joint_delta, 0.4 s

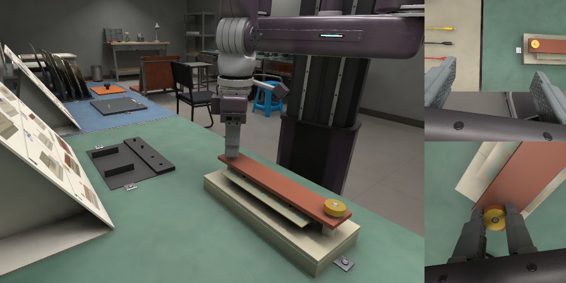R joints -29 41 35 104 25 0 62, 323 -44 93, -1 0 -100, 85 53 -1, 27. L joints 63 -8 38 116 54 46 50, 301 379 352, 53 -23 -82, -40 -92 -1, 94. Torso joints 891. Base. Camera 749 232 324, -73 -56 -39, -62 79 2

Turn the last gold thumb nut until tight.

R503496505498751501740495 B500500500
